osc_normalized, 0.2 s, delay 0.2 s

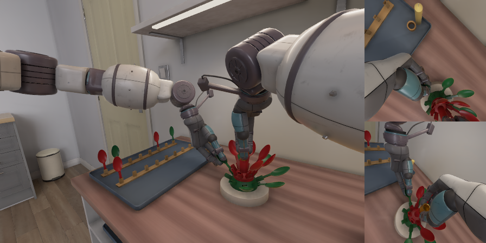R 783 51 129, 0 0 -100, 92 39 0, 17, tips 21 39 152, 34 76 154, 8 76 153. L 813 144 68, -17 -84 -51, -28 -46 84, 0, tips 22 -48 153, 34 -66 154, 11 -64 155. Base. Camera 348 -146 323, 70 68 -23, 68 -73 -7

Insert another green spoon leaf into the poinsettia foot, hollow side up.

[0.000, 0.000, 0.000, 0.000, 0.000, 0.000, 0.97, -0.004, -0.004, 0.006, 0.000, 0.000, 0.000, 0.000, 0.000, 0.000, 0.006, 0.037, 0.019, 0.000, 0.000, 0.000, 0.64, -0.001, 0.071, 0.002, 0.004, -0.076, 0.002, 0.000, -0.083, -0.005, 0.000, 0.000, 0.000]
